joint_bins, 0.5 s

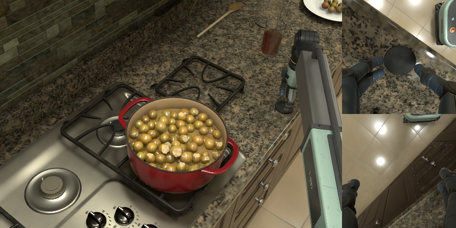R joints 14 109 152 0 -109 -104, 573 -304 225, 0 0 -100, 0 100 0, 126, tips 0 -75 146, 12 74 147, -12 74 147. L joints -15 90 268 0 -89 0, 718 -12 34, 1 0 -100, -97 26 -1, 49, tips 0 34 146, 12 -32 147, -12 -32 147. Torso joints 685. Camera -240 567 981, 69 -14 -71, -14 -99 5

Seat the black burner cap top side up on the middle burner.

128 128 128 128 128 128 255 128 128 128 128 128 128 128 128 128 128 124 129 128 132 128 99 128 128 128 128 128 128 128 128 128 128
